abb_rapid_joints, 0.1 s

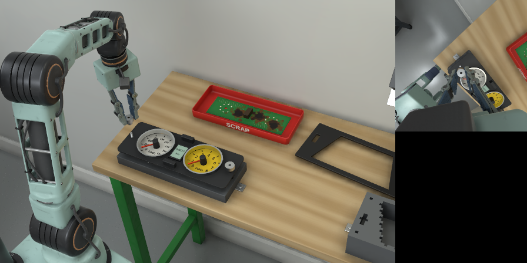R joints -9 6 14 110 -2 65 -49, 399 147 108, -1 -1 -100, 95 -31 -1, 22. Torso joints 256. Base. Camera -358 -755 1163, 53 47 -70, 59 -80 -9
MoveAbsJ [-9.0,5.6,13.6,109.6,-1.6,65.4,-48.5], vmax, fine, tool0;
g_MoveTo 22.0;
Set_torso [255.7];
Set_base [0.0,0.0,0.0];

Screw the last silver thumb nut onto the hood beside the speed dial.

MoveAbsJ [-7.7,5.6,15.2,109.7,-2.0,65.3,-74.6], vmax, fine, tool0;
g_MoveTo 12.0;
